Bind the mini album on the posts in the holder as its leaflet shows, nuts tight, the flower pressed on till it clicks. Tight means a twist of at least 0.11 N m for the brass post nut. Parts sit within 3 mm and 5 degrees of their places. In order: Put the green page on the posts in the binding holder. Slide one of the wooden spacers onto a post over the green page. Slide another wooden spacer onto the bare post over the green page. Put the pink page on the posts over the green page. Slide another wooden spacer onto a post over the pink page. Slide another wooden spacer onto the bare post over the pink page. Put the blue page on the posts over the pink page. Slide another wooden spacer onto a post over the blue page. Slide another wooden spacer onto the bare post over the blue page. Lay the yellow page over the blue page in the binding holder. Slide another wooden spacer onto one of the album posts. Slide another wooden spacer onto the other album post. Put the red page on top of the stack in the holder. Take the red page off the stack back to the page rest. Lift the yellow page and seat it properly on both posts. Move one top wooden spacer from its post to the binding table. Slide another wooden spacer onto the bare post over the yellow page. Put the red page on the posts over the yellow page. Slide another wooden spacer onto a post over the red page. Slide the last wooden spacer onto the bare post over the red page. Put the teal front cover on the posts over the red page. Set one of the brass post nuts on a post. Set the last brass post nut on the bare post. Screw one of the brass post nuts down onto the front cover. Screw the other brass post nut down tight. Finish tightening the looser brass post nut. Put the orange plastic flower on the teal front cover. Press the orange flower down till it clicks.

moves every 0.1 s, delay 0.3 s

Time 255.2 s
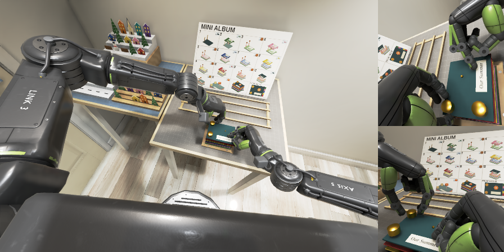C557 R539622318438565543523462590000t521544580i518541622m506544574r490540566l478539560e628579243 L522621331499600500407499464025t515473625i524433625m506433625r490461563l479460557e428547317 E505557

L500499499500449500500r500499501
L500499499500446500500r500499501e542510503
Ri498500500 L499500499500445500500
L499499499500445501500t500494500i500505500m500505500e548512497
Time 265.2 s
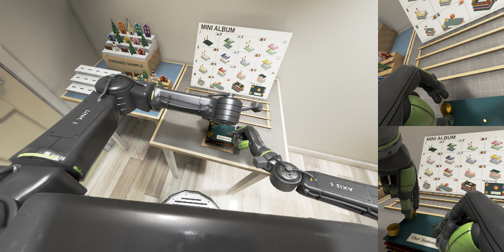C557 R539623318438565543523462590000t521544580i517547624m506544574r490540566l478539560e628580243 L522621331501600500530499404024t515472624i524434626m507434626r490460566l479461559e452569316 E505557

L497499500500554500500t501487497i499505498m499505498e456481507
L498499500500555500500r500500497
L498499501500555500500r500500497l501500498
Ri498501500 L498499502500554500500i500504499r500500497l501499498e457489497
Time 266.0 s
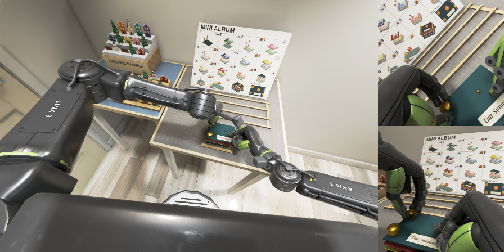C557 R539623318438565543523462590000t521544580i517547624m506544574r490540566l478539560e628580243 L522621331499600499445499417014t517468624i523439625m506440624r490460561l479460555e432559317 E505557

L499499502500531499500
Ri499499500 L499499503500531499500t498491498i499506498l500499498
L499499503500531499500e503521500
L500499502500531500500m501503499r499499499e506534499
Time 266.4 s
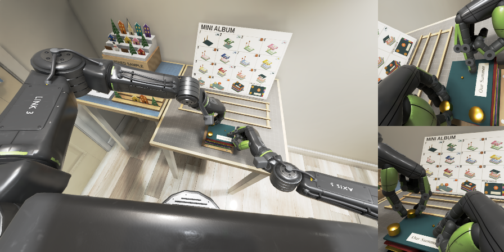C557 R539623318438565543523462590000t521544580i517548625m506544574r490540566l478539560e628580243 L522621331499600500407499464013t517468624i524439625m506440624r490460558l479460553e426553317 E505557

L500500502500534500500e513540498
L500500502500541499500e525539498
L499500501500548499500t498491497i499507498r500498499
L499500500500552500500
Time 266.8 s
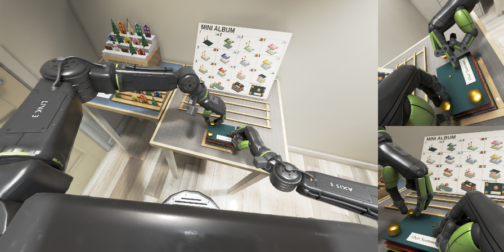C557 R539623318438565543523462590000t521544580i517548624m506544574r490540566l478539560e628580243 L522621331499600500400499510013t516467624i524439625m506440624r490459556l478459551e427560316 E505557

L500500500499554500500t498494498i499506498m500503499r500499500
Ri498501500 L500500500499555500500t500498500i499502500m500502500r500501500
L499500499500552500500t501501500i500499500m500499500
L499499499500532500500t501503500i500497500m500497500r500501500
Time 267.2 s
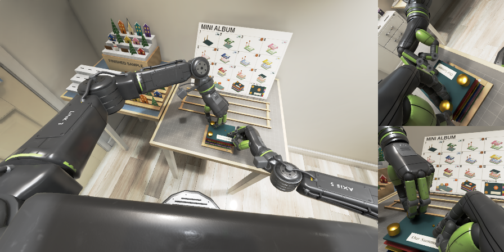C557 R539623318438565543523462590000t521544580i517547624m506544574r490540566l478539560e628580243 L522621331500600501430499571013t516467624i524438625m507439625r490457556l478459551e442570317 E505557

Ri498502500 L499499499499511500500t500504500i500496500m500497500
Li500497500
Ri498503501 Li500499500
hold
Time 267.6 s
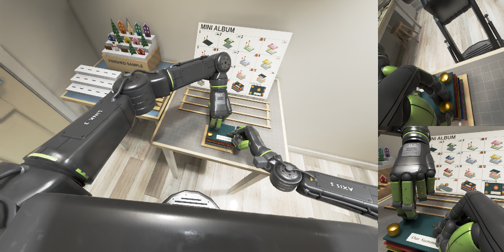C557 R539623318438565543523462590000t521544580i517547624m506544574r490540566l478539560e627580243 L522621331500600500491500600017t517469624i524437625m507437625r490458556l478459551e463568315 E505557

hold
L500499499t500501500m500499500r500500503l500501503
Lt499501500i499500500r500501504
Lt499501500i499499500m500498500r500501507l500502506
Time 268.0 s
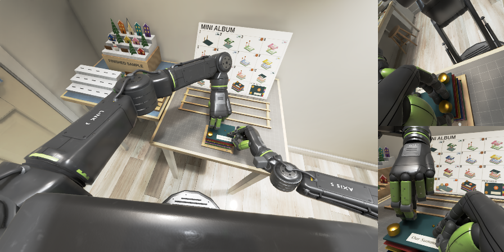C557 R539623318438565543523462590000t521544580i517548625m506544574r490540566l478539560e628580243 L522621331500600500492500600022t516471624i524434625m507435625r490458556l478459551e464568315 E505557

Lt499501500
Ri499500500 Lr500500504l500500503
Ll501500502
L499500499500497500500r500500502
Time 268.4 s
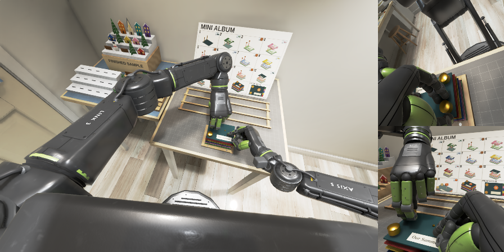C557 R539623318438565543523462590000t521544580i517549625m506544574r490540566l478539560e627580243 L523621331500600500492500600023t516472624i524434625m507434625r490459559l478460554e464567315 E505557

L499500500501478500500l501500502e477502505
L499499501501457500500
L497499501500447500500e442508505
L498499500500445499500
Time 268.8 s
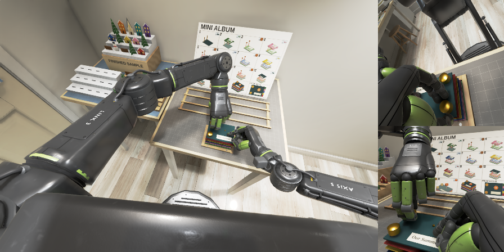C557 R539623318438565543523462590000t521544580i517549625m506544574r490540566l478539560e627580243 L523621331500600500490500600025t515473624i523433625m507433625r490459565l479461558e463568315 E505557

L499498499500446499500
Ri499499499 L499497499500449498500e454497496
L499498499500454498500
L499498500500458499500
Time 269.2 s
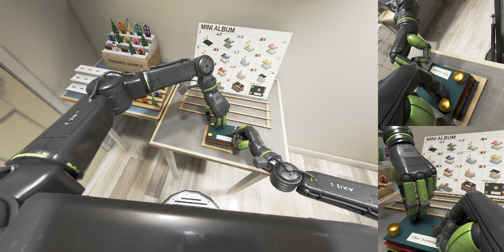C557 R539623318438565543523462590000t521544580i517549625m506544574r490540566l478539560e628580243 L522621331499600501427498568025t515473624i523433625m507433625r490459566l479461560e441570316 E505557

Ri499498499 L499499499500461499500
Ri499499500 L499499498500462499500e490498498
Ri499498499 L499498498500462499500
Ri499497499 L499499499500461500500
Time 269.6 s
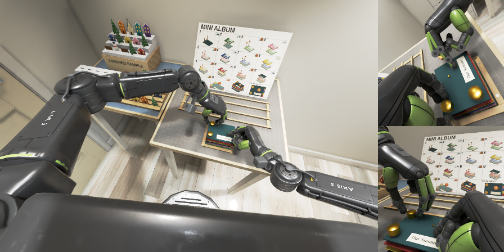C557 R539623318438565544523462590000t521544580i517549625m506544574r490540566l478539560e628580243 L522621331499600500401499511025t515473624i523433625m507433625r490459566l479461560e426568315 E505557

L499499499500456500500
L499499499500452499500
Ri500497499 L499499500500448500500
L499499499500446500500e544511502
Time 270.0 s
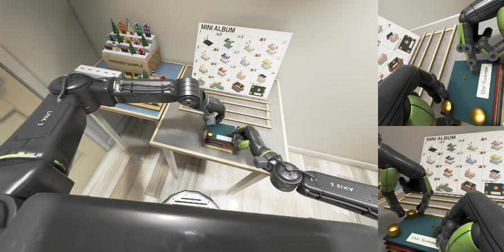C557 R539623318438565544523462590000t521544580i517549624m506544574r490540566l478539560e628580243 L522621331499600500411499454025t515473624i523433625m507433625r490459566l479461560e425568314 E505557

L500499499500445501500
L500500498500445501500t500496500i500504500m500504500e552501499
Ri499498499 L499500497500445501500t500501500i500505500e552484500
L499499498500450502500i500505500m500505500e546473500
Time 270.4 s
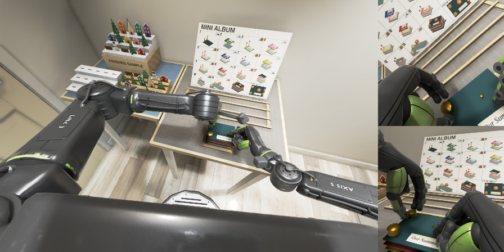C557 R539623318438565544523462590000t521544580i517548624m506544574r490540566l478539560e628580243 L522621331501600499466499406025t515473624i523433625m507433625r490459566l479461560e438575315 E505557

L499498499500487501500t500498500i500500499m499500500e515471504
Ri499499500 L498499500500530501500t501492499i500501499m499501499r500500498l500500498
L497499500499550501500t501487497i500503499m500504498r500500497l500500497
Ri500498499 L498499500500554500500r500500497
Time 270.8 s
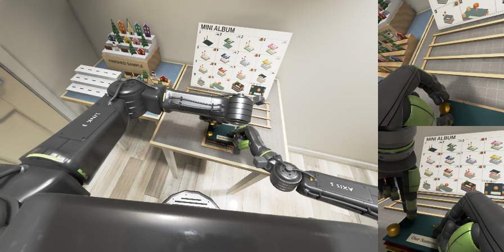C557 R539623318438565544523462590000t521544580i517548624m506544574r490540566l478539560e627580243 L522621331501600500553500415021t515473624i523438625m507437625r490459566l479461560e459570315 E505557

Ri499498499 L498499501500555500500t500490497i499503499m500503499r500500497l501500497
Ri499500500 L499498502500555500500i499503499r500500497
Ri499499500 L499498502500552500500r500500497l501499498e461487497
Ri499500500 L498499502500549500500r500500497l500500498
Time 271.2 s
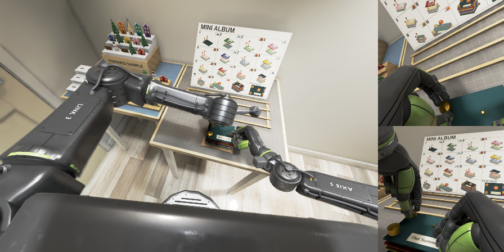C557 R539623318438565544523462590000t521544580i517547624m506544574r490540566l478539560e627580243 L522621331500600500505500400015t516468624i524439624m506439624r490459563l479461557e445562318 E505557

L499499502500544499500l500500498
Re500501500 L499498502500537498500t498491498i500504499r500499497l500500498e489487498
Ri499500500 L499498502500533499500l500499498
L499499503501531499500t498492498
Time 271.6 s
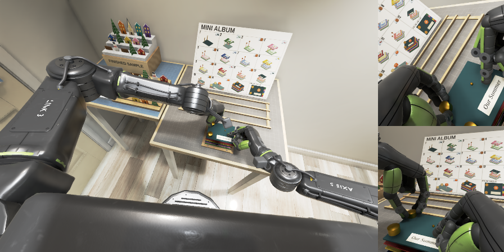C557 R539623318438565544523462590000t521544580i517547624m506544574r490540566l478539560e628580243 L522621331499600499432498427014t517468624i523439624m506439624r490460560l479460554e429557317 E505557

L500499503501531499500
L500499503500531500500t498491497i499505499m500504499r499499499l500499499e506526500
L500499502500531500500e507537498
L500499502500536499500e518540498
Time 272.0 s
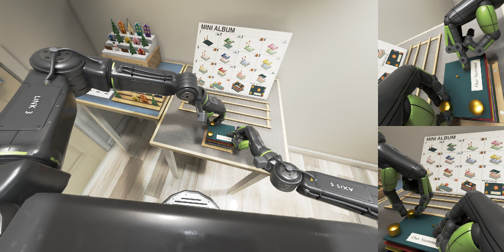C557 R539623318438565543523462590000t521544580i517548624m506544574r490540566l478539560e628580243 L522621331499600500402499480014t517467624i524439625m506439624r490459557l479459552e426553317 E505557

L500500502499544500500
L500500501499549500500
L501500500500553500500
L500500500500555500500t499496499i499504499m500502499
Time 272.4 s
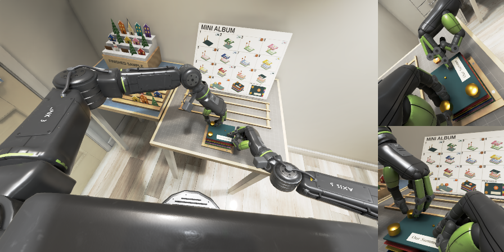C557 R539623318438565543523462590000t521544580i517548625m506544574r490540566l478539560e628580243 L523621331499600501405499530013t517467624i524438625m506440624r490458556l478458551e430567316 E505557

L500500499499555500500t500499500i500501500m500501500
L500499499499534500500t500502500i500498500m500498500
L500499500500491500500t500503500i500496500m500497500e493500502
L498500500500458500500
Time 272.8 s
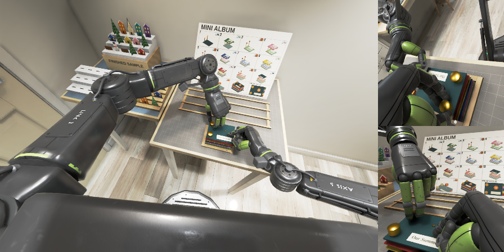C557 R539623318438565543523462590000t521544580i517548624m506544574r490540566l478539560e628580243 L523621331500600501454499589013t517467623i524438625m506439624r490458556l478458551e451569317 E505557

L496499500500447500500i500499500m500498500e443506504
L498498500500446499500m500498500e445503500
L500498499500448499500t499501500r500501502l500501501
L500499499499451499500
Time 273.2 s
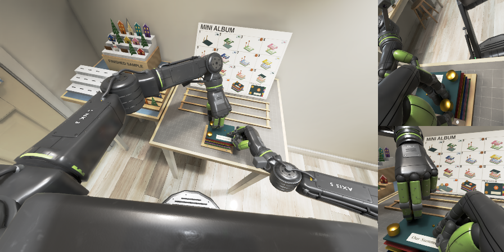C557 R539623318438565543523462590000t521544580i517547624m506544574r490540566l478539560e627580243 L522621331499600501452499588020t517470624i524434625m506436624r490458556l478458551e450569316 E505557

Ri499500500 L500498500500456498500l500500501e472488498
L499498499500462499500t499502501i500499500r500500502l500500502
L498498498500464499500m500499501r500501506l501501505e487494498
L499499498500464499500l501501503
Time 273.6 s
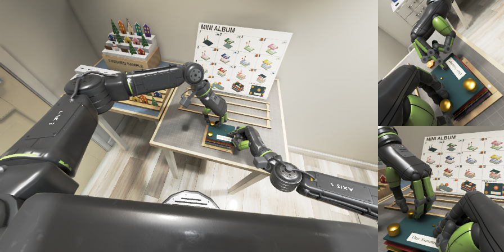C557 R539623318438565543523462590000t521544580i517548625m506544574r490540566l478539560e628580243 L522621331498600500407498537021t517470624i524434626m506435625r490459557l478459551e430569315 E505557

L500499499500463499500
L499499500500462500500r500500502l500500502
L499499499500457500500r500500502
L499499499500451500500r500500502
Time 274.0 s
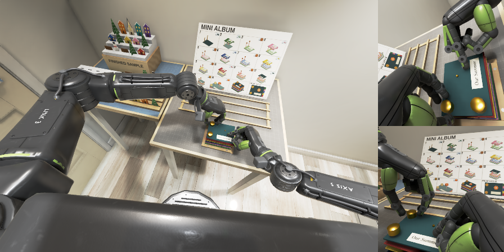C557 R539623318438565543523462590000t521544580i517548625m506544574r490540566l478539560e628580243 L522621331499600500404499472024t516473625i524433626m506434625r490460563l478460556e424565315 E505557

L500499499500448500500l500500502
L500499499500446500500r500500501e545512502
L499499499500445500500
L499500498500445501500t499494500i499506500m500505500l501501501e551499499
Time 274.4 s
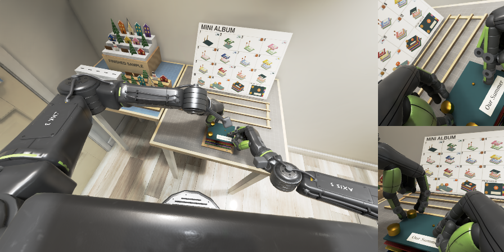C557 R539623318438565543523462590000t521544580i517548625m506544574r490540566l478539560e628580243 L522621331500600499441499420025t516473625i524433626m506433625r490460565l478460558e430570315 E505557

L499500498499445502500e553487498
L499498499500452502500t500498500i500501500m500501500e543481498
L499499500500491501500t501495498i500500499m500500499r500500499l500500499
L498499501500532501500t501497499i500502500m500502500r500499500l500499500e476480508
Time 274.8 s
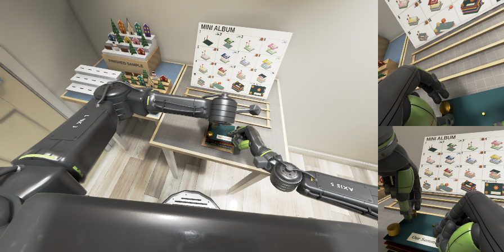C557 R539623318438565543523462590000t521544580i517548625m506544574r490540566l478539560e628580243 L522621331502600499508499400024t516473625i524433626m506434626r490460566l478460559e449574316 E505557

L497499501500551501500i500501500m500501500
L497499501500555500500t500493498i500502499m500502499r500500499l501500500
L498499501500555500500t500488497i499503499m500503498r500500497l500500497e452485502
L498499501500555500500t500486496i499504499m500504498
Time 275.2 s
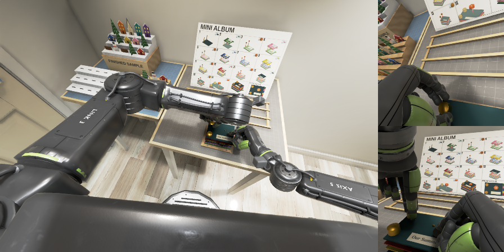C557 R538623318438565543523462590000t521544580i517548625m506544574r490540566l478539560e627580243 L522621331501600500542500409017t515469624i524437625m506437625r490460566l479461559e454566317 E505557

Ri499499499 L498499502500553500500r500500497l501500497
L498499502500549500500t499488497r500500497l501499498e472484497
Ri500498499 L498499502500543500500t498489497l501499498
Ri500497499 L499498503500536499500r500500497l500500498
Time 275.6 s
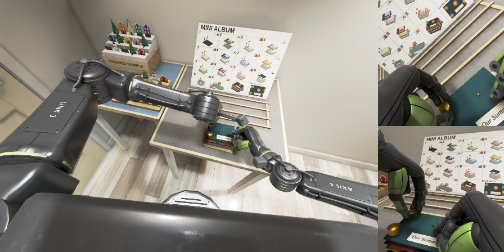C557 R539623318438565544523462590000t521544580i517549625m506544574r490540566l478539560e627580243 L522622331500600500453499412014t517468624i523439625m506439624r490460563l479460557e434560318 E505557

Ri500497499 L499498503500532499500l500500498
Ri500496499 L499499503500531499500r500499497l500500498
L500499504501531499500
L500499503501531499500r500499498l500499498e503526499
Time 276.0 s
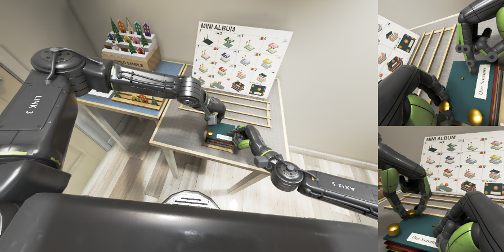C557 R539622318438565544523462590000t521544580i517549625m506544574r490540566l478539560e628579243 L522620331499600499412499453014t517467624i523439625m506439624r490460561l479460555e426552317 E505557

Ri500498499 L500499503500532500500e508537498
L500499502500537500500e520541498
L500500501499545500500t497490497i499507498r499499499e532534498
Ri499500500 L500500500499550500500
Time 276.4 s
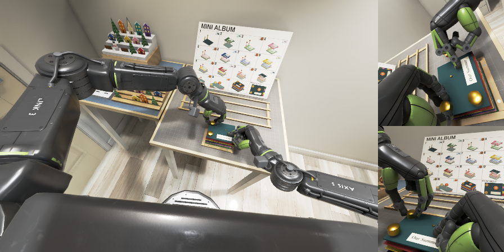C557 R539623318438565544523462590000t521544580i517548624m506544574r490540566l478539560e628580243 L522621331499600500400499504014t517467624i523438625m506439624r490459558l479459552e427558317 E505557

L500500500499553499500
L500500499499555499500t499496499i500504499m500502500
Ri499500500 L500500499500556500500t501500500i500499500m500501500r501500500e563486495
Ri499501500 L500499499500543500500t501502500i500497500m500498500
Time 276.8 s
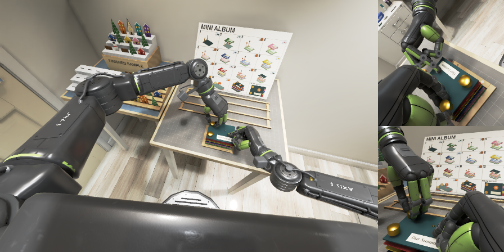C557 R539623318438565544523462590000t521544580i517546624m506544574r490540566l478539560e628580243 L523621331499600500417499556013t517466624i524437626m506439624r490458556l478459551e440571316 E505557

L500498499499521500500t501504500i499495500m500496500
hold
Lt500503500i500499500m500498500r499501501l500500501
Ri499502501 Lt499503500m500499500r500502503l501502503
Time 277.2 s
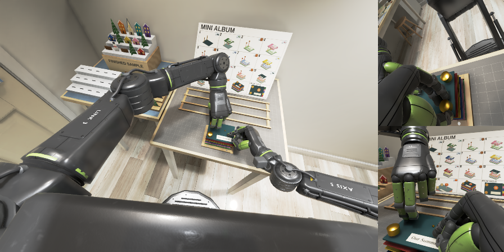C557 R539623318438565543523462590000t521544580i517547624m506544574r490540566l478539560e627580243 L522621331500600500488500599016t517468624i524436626m506438625r490458556l478459551e462567315 E505557

L500499498501495500500r500501506l500502505
Ri499502501 L499499499501475500500t498501500r500500504l500501503e473501507
L498499501500455500500t499501500m500499500r500500503l500500502
L497498501500446499500r500500502l500500502
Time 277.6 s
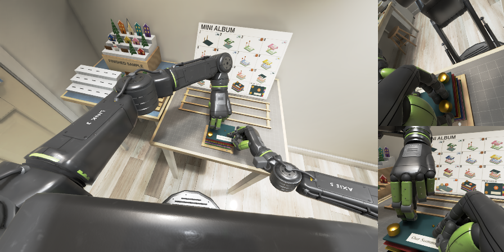C557 R539623318438565543523462590000t521544580i517546624m506544574r490540566l478539560e628580243 L523621331500600499493501600023t517471624i523433626m506435625r490459557l478459552e465567314 E505557

L498498500500445499500e441504501
L499498499500448499500r500500502l500500502
L499498499500451498500r500500502
L499498499500457498500l501500502e468489497
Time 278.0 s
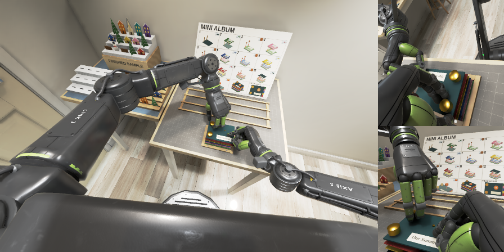C557 R539623318438565543523462590000t521544580i517547624m506544574r490540566l478539560e627580243 L522621331499600501440499580025t515473624i524433626m506434625r491460563l478461556e446569317 E505557

Ri499502500 L499498500500462499500r500500502
L499498500500465499500
Ri499503501 L499499498500466499500e493481501
L499499498500466500500
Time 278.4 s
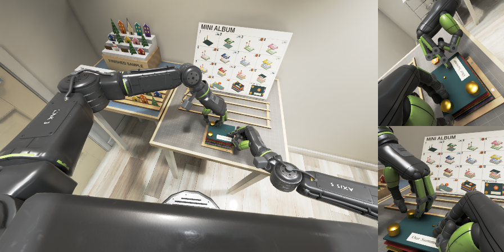C557 R539623318438565543523462590000t521544580i517547624m506544574r490540566l478539560e628580243 L522621331499600500402499519025t515473624i524433626m506433625r491460565l478461558e428567315 E505557

L499499498500466500500
L499499499500463499500
L499499500500458499500
Ri499501500 L500499500500453499500
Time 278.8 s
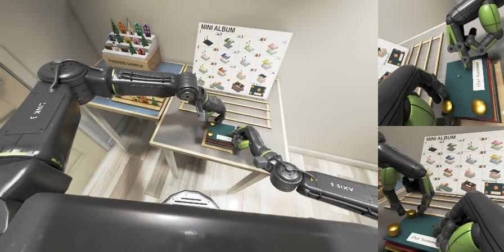C557 R539623318438565543523462590000t521544580i517548624m506544574r490540566l478539560e628580243 L522621331499600500404499474025t515473624i524433626m506433625r491460566l479461559e425559316 E505557

L500499499500449500500e538513503
L499499499500446500500
Ri499500500 L499499499500445501500e550512499
Ri500499499 L499500498499444501500t500495500i500505500m500504501e552507497
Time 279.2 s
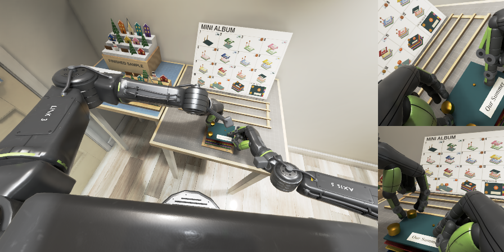C557 R539623318438565543523462590000t521544580i517549625m506544574r490540566l478539560e628580243 L522621331500600500443500418025t515473624i524433626m506433625r491460566l479461559e431565316 E505557

Ri499500500 L499500498500445501500e551504494
L499500498500456501500i500505500m500505500e540498494
L499499499500495501500t500498499i500501499m500501499
Ri499499500 L498499501500535501500t500495499i500502499m500501499r499500498l500500499e474481508
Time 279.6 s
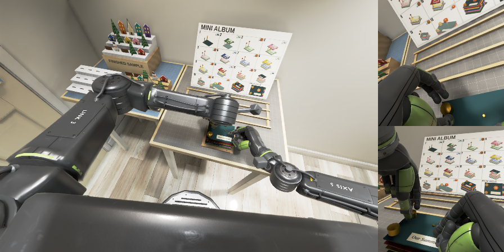C557 R539623318438565544523462590000t521544580i517549625m506544574r490540566l478539560e628580243 L522621331501600500522500402023t515472624i524434626m506434625r491460566l479461559e450569317 E505557

L497500501499552501500t501491497i499503498m500503498r500500497l500500497
L497499500499555500500t501490497i499504499r500500497
L498499501500555500500t500489497i499504499m500504499r500500497l501500497e451485502
L499499502501554500500r500500497
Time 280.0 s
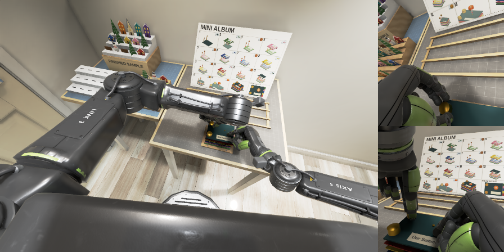C557 R539623318438565543523462590000t521544580i517549625m506544574r490540566l478539560e627580243 L522621331500600501532500405017t515470624i524439625m506438625r490460566l479461559e453565317 E505557

L499499502500552500500t498491498r500500497l501499498
L498499501500549500500m500502499r500500497l500500498e471486496
L498499502500542499500l500500498
L499499502500535499500i500505499r500499497l500500498
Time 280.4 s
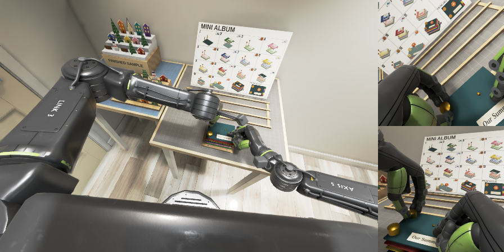C557 R539622318438565543523462590000t521544580i517548625m506544574r490540566l478539560e628579243 L522620331499600500452500412014t517468624i523440625m506440624r490460562l479460556e434559318 E505557

L499500502500532499500t498491497i500506498m500504499l500499498
L499499503500531499500
L499499503500531499500r499499499l500499499
L500500503500531500500e503528499
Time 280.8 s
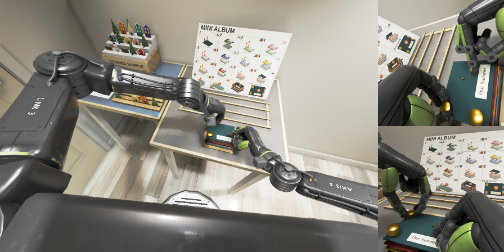C557 R539623318438565544523462590000t521544580i517548624m506544574r490540566l478539560e628580243 L522622331499600500411499454013t517468624i523439625m506440624r491460559l479460553e426554316 E505557

L500500502500531500500e508539498
L499500501500537500500m499502499r500499499l500499499e518543497
L499501501499545500500
L500502501499551500500t499496499i498505499m500501499
